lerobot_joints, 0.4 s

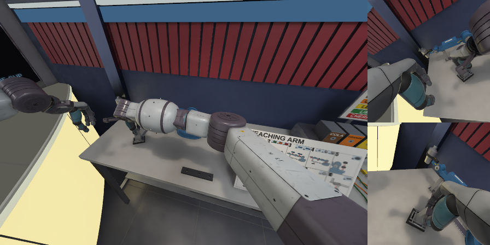R joints 95 -6 -88 70 41 -73 65, 749 344 947, 0 -3 -100, 96 28 -1, 19, tips 21 38 153, 29 77 154, 6 78 154. L joints 116 88 -96 118 64 -62 47, 620 500 1092, 0 -1 -100, -98 -18 0, 28, tips 21 -34 153, 30 -83 154, 5 -82 154. Torso joints 504. Base. Head 3 39. Camera 186 5 1484, 78 4 -63, 5 -100 0
{"right_j1.pos": 94.8, "right_j2.pos": -6.4, "right_j3.pos": -87.8, "right_j4.pos": 70.0, "right_j5.pos": 41.4, "right_j6.pos": -72.7, "right_j7.pos": 65.2, "right_grip.pos": 16, "right_thumb_x.pos": 20.9, "right_thumb_y.pos": 37.8, "right_thumb_z.pos": 153.0, "right_index_x.pos": 29.2, "right_index_y.pos": 76.9, "right_index_z.pos": 154.2, "right_middle_x.pos": 5.6, "right_middle_y.pos": 77.8, "right_middle_z.pos": 153.7, "left_j1.pos": 116.1, "left_j2.pos": 88.2, "left_j3.pos": -96.3, "left_j4.pos": 117.9, "left_j5.pos": 64.4, "left_j6.pos": -62.3, "left_j7.pos": 46.8, "left_grip.pos": 24, "left_thumb_x.pos": 21.5, "left_thumb_y.pos": -33.8, "left_thumb_z.pos": 153.0, "left_index_x.pos": 29.7, "left_index_y.pos": -82.7, "left_index_z.pos": 154.1, "left_middle_x.pos": 5.2, "left_middle_y.pos": -82.4, "left_middle_z.pos": 154.3, "t1.pos": 503.5, "forward.pos": 0.0, "left.pos": 0.0, "turn_left.pos": 0.0, "pan.pos": 3.0, "tilt.pos": 39.0}

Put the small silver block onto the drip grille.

{"right_j1.pos": 94.8, "right_j2.pos": -6.7, "right_j3.pos": -87.7, "right_j4.pos": 69.8, "right_j5.pos": 41.6, "right_j6.pos": -73.0, "right_j7.pos": 65.2, "right_grip.pos": 4, "right_thumb_x.pos": 22.8, "right_thumb_y.pos": 50.8, "right_thumb_z.pos": 149.9, "right_index_x.pos": 29.8, "right_index_y.pos": 68.5, "right_index_z.pos": 151.3, "right_middle_x.pos": 6.1, "right_middle_y.pos": 73.4, "right_middle_z.pos": 152.4, "left_j1.pos": 116.1, "left_j2.pos": 88.3, "left_j3.pos": -96.3, "left_j4.pos": 118.0, "left_j5.pos": 64.4, "left_j6.pos": -62.4, "left_j7.pos": 46.8, "left_grip.pos": 24, "left_thumb_x.pos": 21.4, "left_thumb_y.pos": -33.5, "left_thumb_z.pos": 153.0, "left_index_x.pos": 29.7, "left_index_y.pos": -83.3, "left_index_z.pos": 154.1, "left_middle_x.pos": 5.3, "left_middle_y.pos": -82.9, "left_middle_z.pos": 154.1, "t1.pos": 503.5, "forward.pos": 0.0, "left.pos": 0.0, "turn_left.pos": 0.0, "pan.pos": 3.0, "tilt.pos": 39.0}
